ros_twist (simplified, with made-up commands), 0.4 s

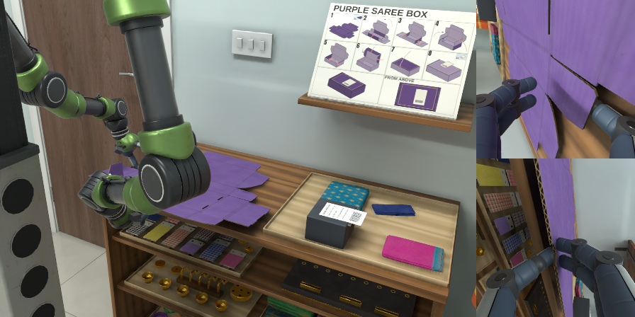R 330 -53 63, 95 -2 -31, 30 -7 95, 0, tips 0 -6 144, 12 7 146, -12 8 146. L 594 141 41, 14 -81 -57, -10 57 -82, 45, tips 0 32 146, 12 -30 147, -12 -30 147. Base. Camera -563 -772 715, 82 41 -41, 46 -89 3

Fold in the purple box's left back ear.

right_twist: {linear: {x: -0.008, y: 0.000, z: -0.097}, angular: {x: -0.11, y: 0.02, z: 0.01}}
right_gripper: {position: 0.000}
right_thumb: {thumb_x: 0.000, thumb_y: -0.056, thumb_z: 0.031}
right_index: {index_x: 0.000, index_y: 0.050, index_z: 0.024}
right_middle: {middle_x: 0.000, middle_y: 0.053, middle_z: 0.027}
left_twist: {linear: {x: -0.002, y: 0.001, z: -0.001}, angular: {x: 0.00, y: 0.00, z: 0.00}}
left_gripper: {position: 0.045}
left_thumb: {thumb_x: 0.000, thumb_y: 0.000, thumb_z: 0.000}
left_index: {index_x: 0.000, index_y: 0.000, index_z: 0.000}
left_middle: {middle_x: 0.000, middle_y: 0.000, middle_z: 0.000}
cmd_vel: {linear: {x: 0.000, y: 0.000}, angular: {z: 0.000}}
